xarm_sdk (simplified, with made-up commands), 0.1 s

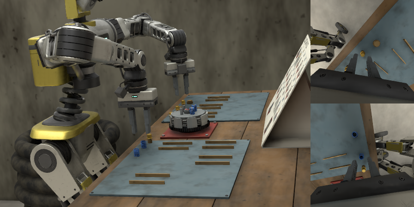R 280 -179 59, 0 0 -100, -100 -1 0, 32. L 279 321 62, 0 0 -100, 86 51 0, 28. Base. Camera 801 -1585 471, -31 93 -22, 95 29 -10
right.set_servo_cartesian([279.9, -178.8, 59.1, -179.9, 0.2, -89.5])
right.set_gripper_position(246)
left.set_servo_cartesian([278.9, 321.4, 62.1, 179.9, -0.2, 120.5])
left.set_gripper_position(214)
base.move(0.0, 0.0, 0.0)

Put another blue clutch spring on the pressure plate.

right.set_servo_cartesian([279.7, -180.0, 56.1, -180.1, 0.1, -89.6])
left.set_servo_cartesian([279.0, 321.5, 61.9, 179.9, -0.2, 120.5])
